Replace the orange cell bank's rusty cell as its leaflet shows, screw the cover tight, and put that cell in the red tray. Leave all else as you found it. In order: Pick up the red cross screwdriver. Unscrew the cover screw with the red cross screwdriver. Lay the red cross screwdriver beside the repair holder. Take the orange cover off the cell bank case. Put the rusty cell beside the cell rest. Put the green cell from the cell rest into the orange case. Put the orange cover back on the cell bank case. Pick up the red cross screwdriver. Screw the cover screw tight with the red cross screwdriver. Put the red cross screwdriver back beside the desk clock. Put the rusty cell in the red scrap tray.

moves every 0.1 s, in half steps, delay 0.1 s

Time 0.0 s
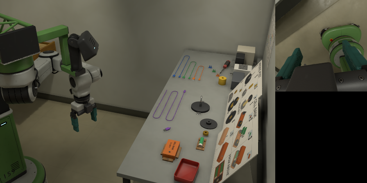C530 R441708534500600500434500425094e391657599

hold
R500494500
R500482500e500484500
R500468500e500466500
R500454500e500454500
R500444500e500448500
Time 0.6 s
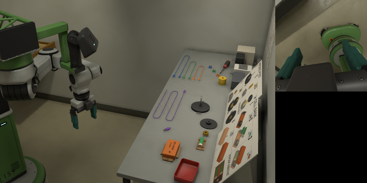C530 R441701534500600500434500425094e392651599

R500442500e500448500
R498450500e500452500
R500458500e500458500
R500458500e500458500
R500458500e500458500
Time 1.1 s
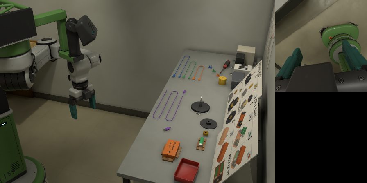C530 R441688534500600500434500425094e392638599

R500462500e500460500
R500470500e498466498
Re498480498
hold
hold
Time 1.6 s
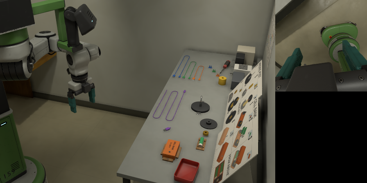C530 R441683534500600500434500425094e391632599

hold
hold
hold
R513498514500494498500
R530498531501486496500
R552496555500474492500
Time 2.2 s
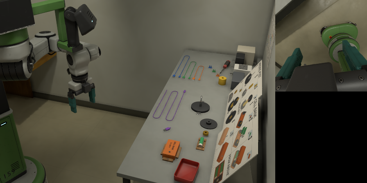C530 R443682536501600500436501423094e390632599

R569496572500466490500
R578494585500460488500
R581492590502460487500e490496502
R580488594502458487500e496492503
R578486595502458487500e506496501
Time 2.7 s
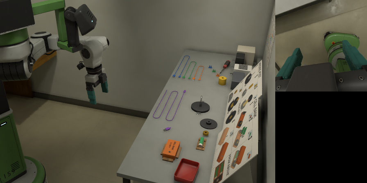C530 R461681556510600502464506407094e387632599

R574484598502458487500e510498500
R570482598502460487500e511494502
R567480601501460485500e513490502
R563478604502460487500
R560474606502460487500
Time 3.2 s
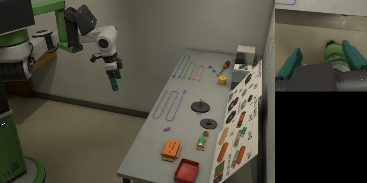C530 R479677582518598508501508400094e390630600

R556474607502460487500
R552472608502460487500e522486500
R548472609502462487500e526482499
R546468611502462487500e530480498
R542468612502462487500e534480497
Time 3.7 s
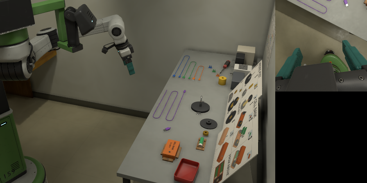C530 R492670610524596516536506407094e398627599

R540464610502464487500e540474496
R536464611502464489500
R536464609502464489500
R532466600502468489500
R525472577502476491500
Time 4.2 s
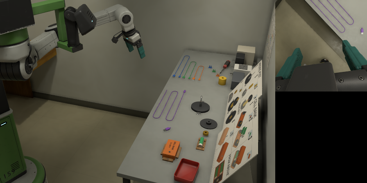C530 R502662639526593524564501423094e411620597

R516480552503482495500
R509488525
hold
R502498500502500498500
hold
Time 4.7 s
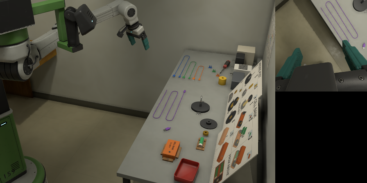C530 R504658648527592528572500431094e416618596

hold
R500504482
R501510461
R501518433498502502500
R501522410497502505500e477508507
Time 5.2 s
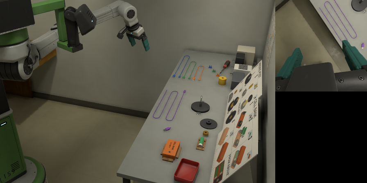C530 R505660643527592528572500431094e412621597

R502526394495504507500
R499528390495504507500
R502528387493504507500
R502528387493504507500
R502530385493504507500e513514495
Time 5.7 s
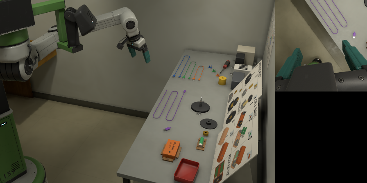C530 R505666615523594524570501428094e411624597

R500530386494506509500e517508495
R500528388494506509500
R500530388493504507500
R502528385493504507500
R500528388493506507500e540518484
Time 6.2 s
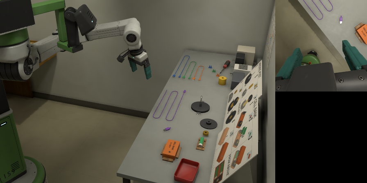C530 R506674586517597518567502425094e417628595

R500528388493506507500e543516481
R500528388491504508500e547516479
R500528388491504508500e548518476
R501528390493506507500
R500528388493506507500
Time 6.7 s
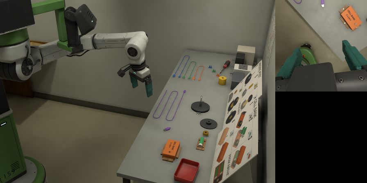C530 R506682557511599512563502422094e429633589

R502528387493506507500
R500528388493504507500e557520460
R500528388493504507500
R500528388493504505500
R500528388493506505500
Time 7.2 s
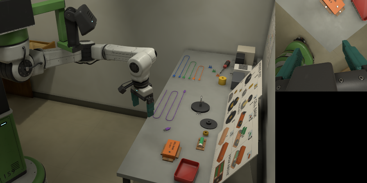C530 R506689527505600506559502420094e444639578

R500528388493506505500
R501526390493504507500e555518438
R502526394495504505500e553514437
R503524402496504503500e545516440
R501520424e533516451
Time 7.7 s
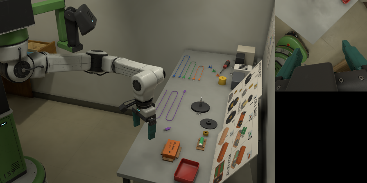C530 R507696499500600501556501417094e458645562

R501512451498500500500e520508468
R499504476
hold
hold
hold
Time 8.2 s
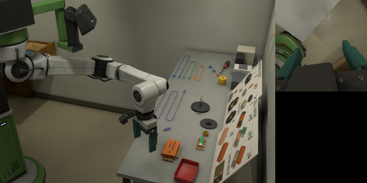C530 R507699490500600500556500417094e461646558

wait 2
B500502501
B500505501
B501508502
B501512504
B501515504
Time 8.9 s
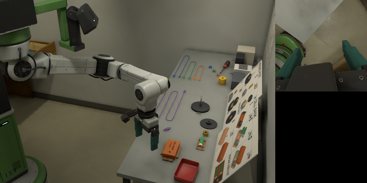C530 R510699493500600500556500417094e463646561

B501519505
B502522507
B502526507
B502529508
B502532509
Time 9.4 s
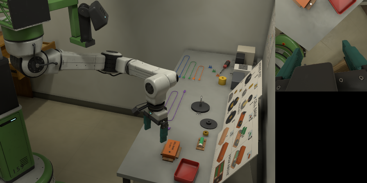C530 R521699507500600500558500419094e473646574

B503535510
B503538511
B503540512
B503543512
B503546512
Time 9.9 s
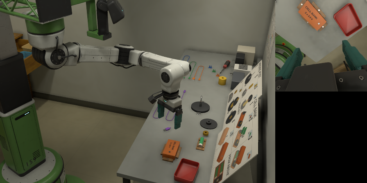C530 R538699531500600500562500421094e487646595

B503548513
B503550515
B504552515
B504554515
B504555515
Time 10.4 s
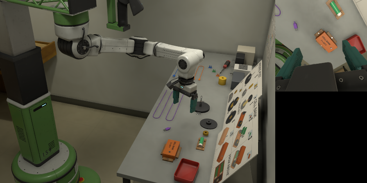C530 R559699562500600500566500425094e505646624

B504556516
B503558517
B504559517
B504560517
B504560517
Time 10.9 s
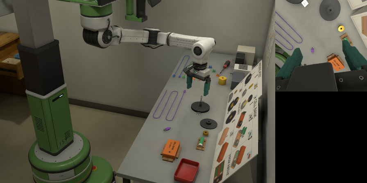C530 R581699600500600500571500429094e523646658

B504561517
B504561517
B504560517
B504560517
B504560517
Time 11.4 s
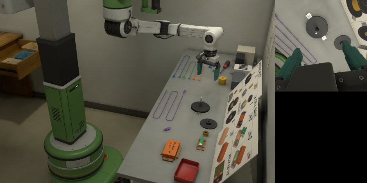C530 R601699640500600500575500434094e539646694

B504560517
B504559516
B504557516
B504556516
B503554515
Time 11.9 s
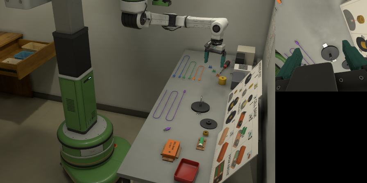C530 R619699681500600500579500439094e553646731

B503553515
B504551515
B504549514
B503546513
B502544512
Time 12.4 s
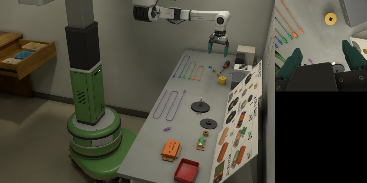C530 R631699716500600500582500443094e563646762

B503542512
B503539511
B503536510
B502533509
B502530509
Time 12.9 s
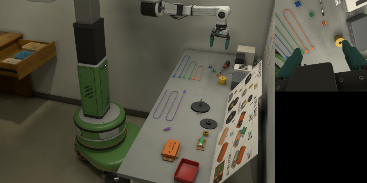C530 R639699743500600500585500447094e569646787

B502527508
B502524507
B502521505
B501517504
B501513504
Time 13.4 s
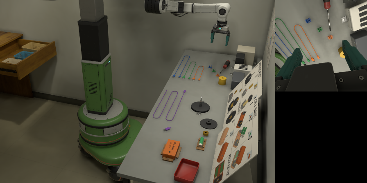C530 R644699760500600500586500449094e573646801

B501510503
B500507502
hold
hold
hold
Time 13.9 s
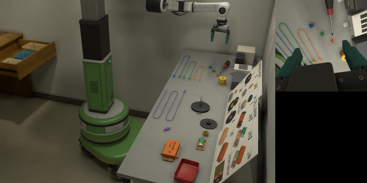C530 R644699764500600500586500449094e573646805

hold
hold
R511512504500500500460
R522528510500500500460
R535546513500498500460
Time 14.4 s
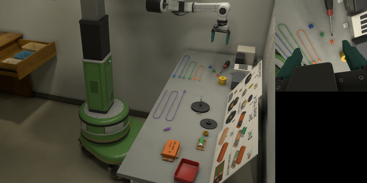C530 R647701765500600500586500449093e574647804

R546558517500498500460
R551564521
R549562521
R542552518e526510477
R536542515502498498500
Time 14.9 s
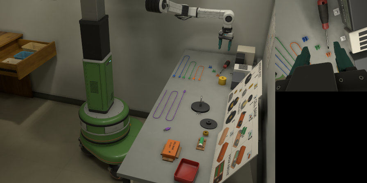C530 R659717769499600499587501450053e581652797

R527532511
R518522507
R509510504
hold
hold
